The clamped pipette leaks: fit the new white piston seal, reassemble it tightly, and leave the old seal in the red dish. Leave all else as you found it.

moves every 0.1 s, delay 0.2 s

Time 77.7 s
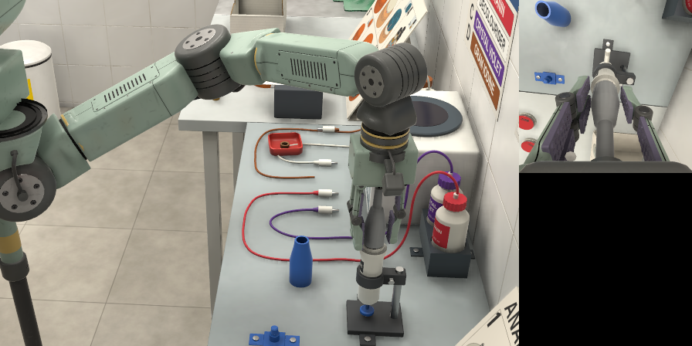C532 R535662471500600500599500515038e475624534

R500500500500441499500
R500500501500441499500e499498502
R500499500499443500500
R500501500499442500500e501503501
R500500500500442500500e500501500
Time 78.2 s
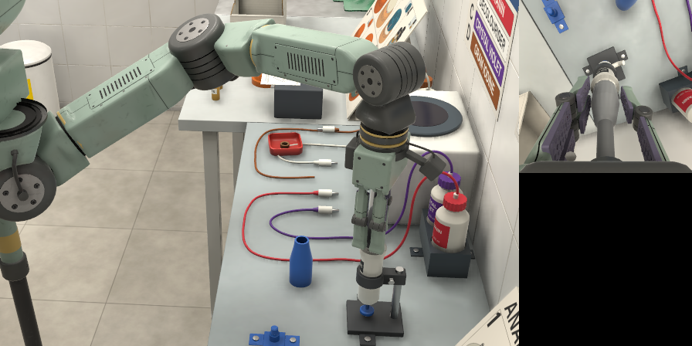C532 R535662471500600500537500593038e473620534

R500500500500441500500
R500499500500441500500e501501499
R500499500500441500500
R500501500499441500500e501501500
R500499500500441500500e501501500
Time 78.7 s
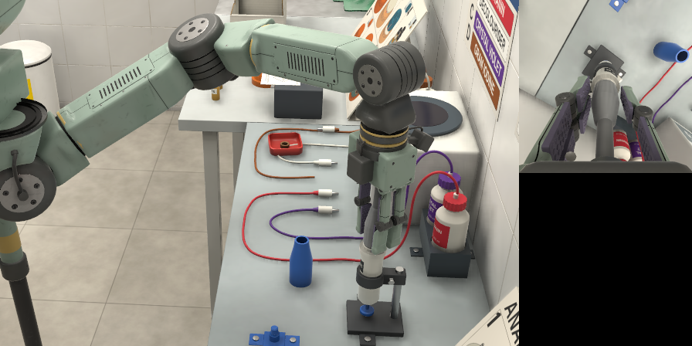C532 R535662471500600500439500579038e473620534

R500500500500442500500
R500500499500441500500
R499500500499442500500
R500500500499455500500
R501500501500477500500
